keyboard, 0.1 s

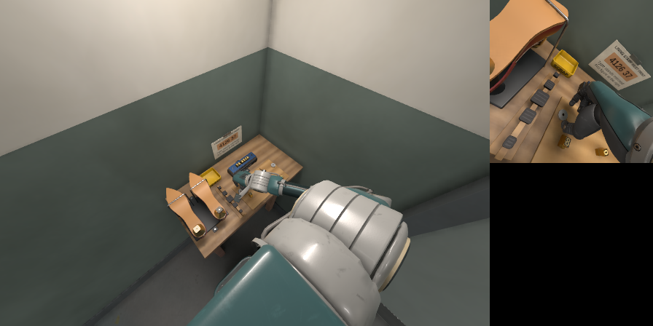R -23 731 356, 0 100 0, -67 0 74, 21, tips 15 22 124, 15 72 125, 6 43 74, -10 41 66, -22 39 60. Base. Head -42 55. Camera 1581, 0 82 57, 100 0 0

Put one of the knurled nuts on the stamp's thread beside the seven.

> f3 w1
